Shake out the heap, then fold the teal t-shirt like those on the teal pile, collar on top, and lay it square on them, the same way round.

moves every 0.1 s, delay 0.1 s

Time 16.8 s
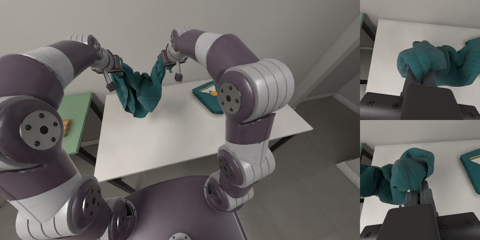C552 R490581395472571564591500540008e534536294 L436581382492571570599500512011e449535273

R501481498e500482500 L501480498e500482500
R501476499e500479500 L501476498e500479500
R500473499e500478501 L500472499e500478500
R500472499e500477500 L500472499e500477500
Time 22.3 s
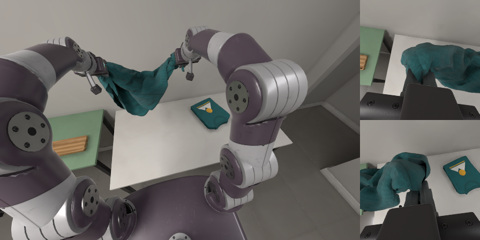C552 R506581399480570568596500529008e537535293 L421580378486570570598500520011e446535271

hold
hold
hold
R500498498
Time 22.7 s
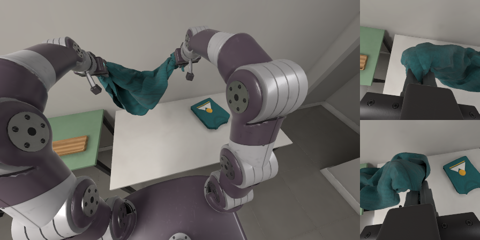C552 R505580398479570568596500529008e537535293 L421580378486570570598500520011e446535271

hold
hold
R501499498
R502499498 L500499498
R504499499 L498499497500499500500
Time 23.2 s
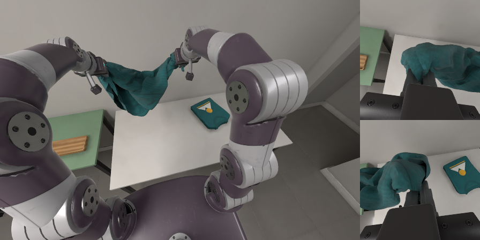C552 R505580398479570568596500529008e537535293 L421580378486570570598500520011e446535271

R506499500500501500500 L495499497
R507499500500502500500 L494498497500498500500
R507499500 L494499497
R506499500 L495499497
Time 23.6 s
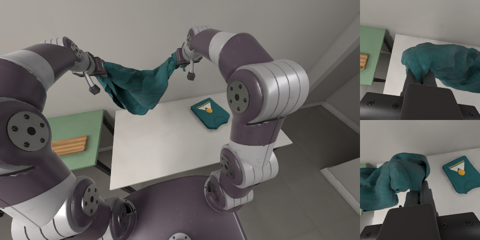C552 R507580399480571568596500528008e537535293 L420580378485570569598500521011e446535271

R506499500500502500500 L495499497500499501500
R507499500 L494498497500498501500
R507499500 L494499497501498500500
R507499500501501500500 L495499497
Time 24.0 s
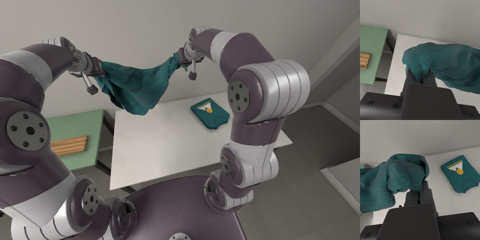C552 R510581399481571568597500526008e538535293 L417580377483571569597500523011e446535271

R507498500501502500500 L495499497500499500500
R506498500500502500500 L494498497500498500500
R506499500 L494499497
R507499500500501500500 L494499497
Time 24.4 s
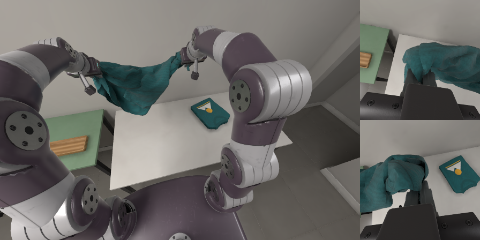C552 R512580400482570569597500525008e538535293 L414580376483570569597500525011e445535271

R507499500500502500500 L495499497500499501500
R507499500 L494499497500498501500
R506499500 L494499497500498500500
R506499500501502500500 L495499497
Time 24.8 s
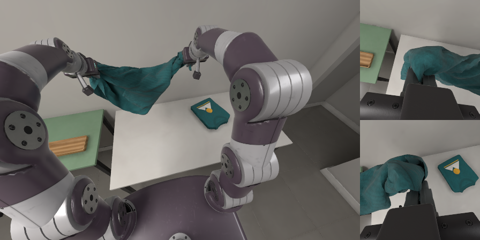C552 R515580401484571569597500523008e539535293 L412580376481570569597501526011e445535270

R507499500 L495499497500498500500
R507499500 L494499497
R506499500500501500500 L494499497
R506499500 L494499497500499500500
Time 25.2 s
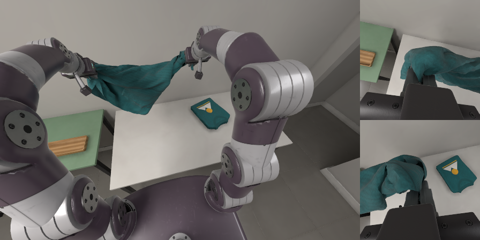C552 R517580401485570569598500522008e539535293 L409580375480571568596500528011e444535271

R507499500500502500500 L494499497500498500500
R507499500 L494499497
R507499500 L495498496
R507499500500501500500 L495498496501498500500
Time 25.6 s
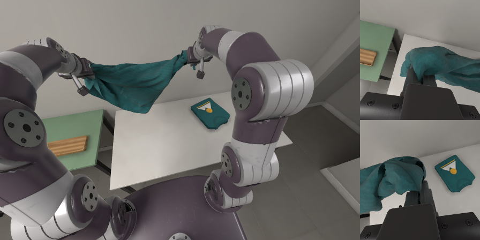C552 R520581402486571569598500520008e540535294 L407581375479571568595500530011e444535271

R507499500500502500500 L495499497
R507499500 L494499497500498500500
R506499500 L494499497
R506499500500502500500 L494499497500498501500
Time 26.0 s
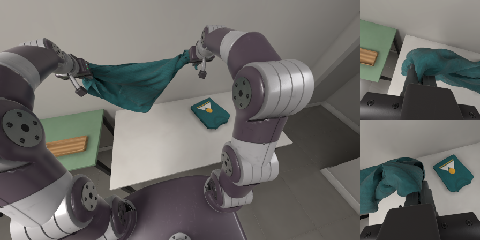C552 R522581403487571570598500519008e540535294 L404580374478570567595500532011e443535271

R507499500 L494499497
R507498500 L494499497
R507498500501502500500 L495499497500499500500
R507499500 L495498497500498500500
